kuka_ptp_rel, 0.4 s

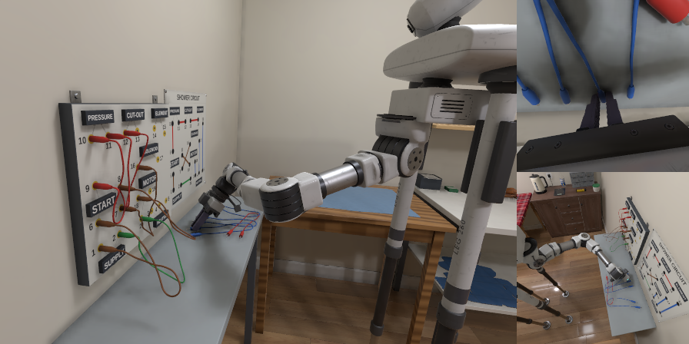R joints -30 75 97 101 -38 -89 -95, 820 -141 816, 55 21 -81, -36 93 0, 12. Torso joints 645. Base. Camera 615 773 1247, 0 -97 -24, -100 -1 6

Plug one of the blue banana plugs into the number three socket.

PTP_REL {A1 -0.62, A2 0.72, A3 -1.07, A4 2.09, A5 -0.84, A6 -1.46, A7 0.34}
GRIP(0.4)
